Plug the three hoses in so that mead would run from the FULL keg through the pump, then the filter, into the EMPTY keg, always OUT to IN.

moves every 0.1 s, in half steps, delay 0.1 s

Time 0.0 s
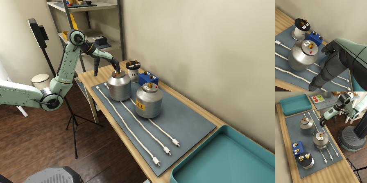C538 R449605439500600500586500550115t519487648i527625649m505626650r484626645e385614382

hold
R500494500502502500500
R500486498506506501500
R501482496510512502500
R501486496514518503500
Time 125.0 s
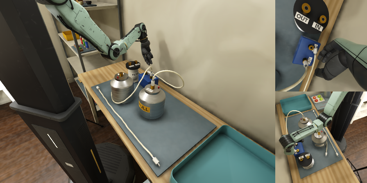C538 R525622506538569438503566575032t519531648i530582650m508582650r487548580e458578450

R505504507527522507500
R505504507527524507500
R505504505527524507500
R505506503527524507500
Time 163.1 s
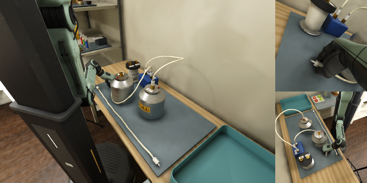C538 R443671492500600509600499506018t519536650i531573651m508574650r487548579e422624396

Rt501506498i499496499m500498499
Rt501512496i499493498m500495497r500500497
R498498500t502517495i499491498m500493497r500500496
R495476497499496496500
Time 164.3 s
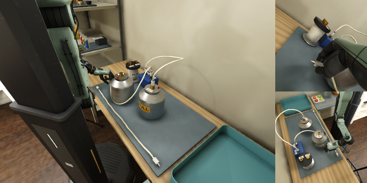C538 R439655487533594503588468536016t520537649i531572650m508572650r487549570e424624391

R490466478489480471500
R493462474487482471500t502516495r500502499
R494460470487484471500
R496454469488486469500
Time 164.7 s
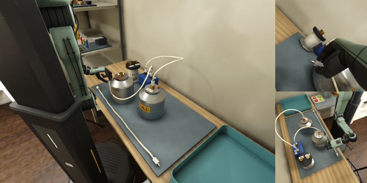C538 R437646482553585501573454551016t520537649i531572650m508572650r487552568e428623387

R500448467488488467500
R506438471488490467500
R511432474488494467500
R518424479489498465500
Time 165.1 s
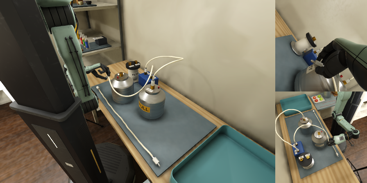C538 R439632475572569500555443560016t520537649i531572650m508572650r487552568e432622384

R525416487489502463500
R531410496491510465500
R538408505492516468500
R545408511492520470500
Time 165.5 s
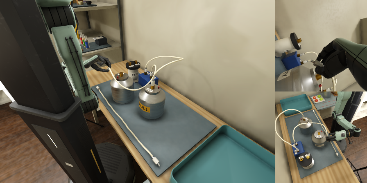C538 R446612473587549490544435562016t520537648i531572650m508572650r487552568e429623387

R551412510489522471500
R553416509489526475500
R554420505490530480500
R556424503491534486500
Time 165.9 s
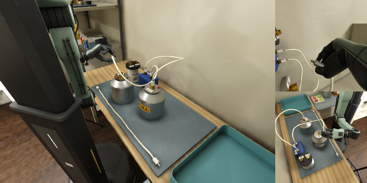C538 R458592473590532469544432559016t520537648i531572650m508572650r487552568e423624396

R559428501492534490500
R563428500491534494500
R568428497488534498500
R575424494487532502500
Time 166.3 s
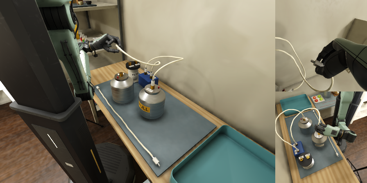C538 R471576472579525444556435551016t520537648i531572650m508572650r487552568e419623413

R580424496487530506500
R586430509486524509500
R591438524486518511500
R592448539483512513500
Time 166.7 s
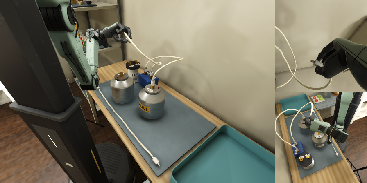C538 R488561473564523427570445544016t520537648i531572650m508572650r487552568e424618434

R592460551483506515500
R588470562483500515500
R584476568480496517500
R581484575480492518500
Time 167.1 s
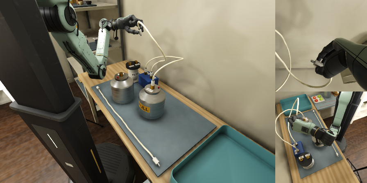C538 R507554485559520422578460548016t520537648i531572650m508572650r487552568e434608452

R576494580478488520500
R560512587476486520500
R541532592476484520500
R517552587478482518500
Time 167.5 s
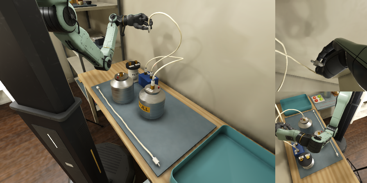C538 R520556503562515423578482560016t520537648i531572650m508572650r487552568e440599463

R498566581483482515500
R481576574487484512500
R470582568490484510500
R462586558493486507500
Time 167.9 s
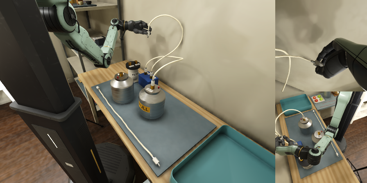C538 R517571520569512429572497569016t519537648i531572650m508572650r487552568e437598465

R456586548495488503500
R451588541497488504500t501513497i499492498m500494498
R448590535498488502500t502515496i499491497m500494497
R448592524500488500500m500493497
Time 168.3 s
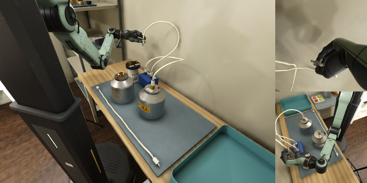C538 R507591530575510434566500575016t519537649i531572650m508573650r487552568e431601462

R448592514500488498500t502513496i498492497m500494497
R450592506502490498500t502515496
R456590504502492498500t502514497
R469576500502494498500t502515496
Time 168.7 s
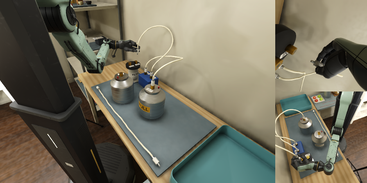C538 R496611533580509440560499580016t519537649i531572650m508572649r487552568e426606457

R482558498502496498500t502516495i499491497m500493497
R495532497
hold
hold
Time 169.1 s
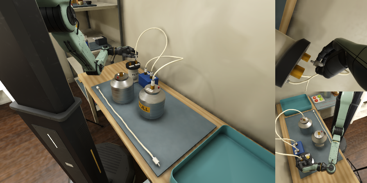C538 R494619532581509442559497581016t519537648i531571650m508573649r487552568e425607455

Rt502511497i498494498m500495498
hold
R500500500t502514497i498492498m499494498
R502502502505508495500t503524493i498488496m499490496r500499501
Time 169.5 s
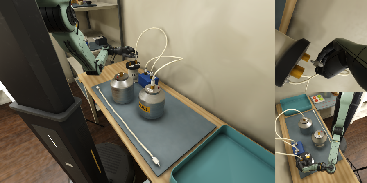C538 R494619532581509442559497581016t520537649i531572650m508573650r487552568e425607455

R502504502511514488500t504530489i497484494m499487494
R500508502512510490500t505532488i497483493m499485493
R498510500509502494500t505535485i497481492m499483492r500501499
R498508498507500497500t505534486m499484492
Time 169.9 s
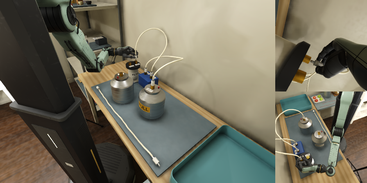C538 R494621533577509437563487576014t519538648i531571650m508572649r487551568e425604459

R501508496t504529489i497484494m499487494
R500508498
R500510500500500500500
R500510500t505530488i496482493m500486493
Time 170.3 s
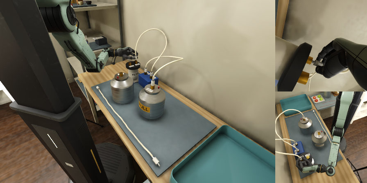C538 R494622532577509437563485576014t519539648i532572650m507572649r487552567e425604460

R500510498502500500500t506534486i496480492m500484492
R500510498t507538483i496478491m500482491
R500512498502500498500t507539482i496477490
R500510498504500499500i495477490
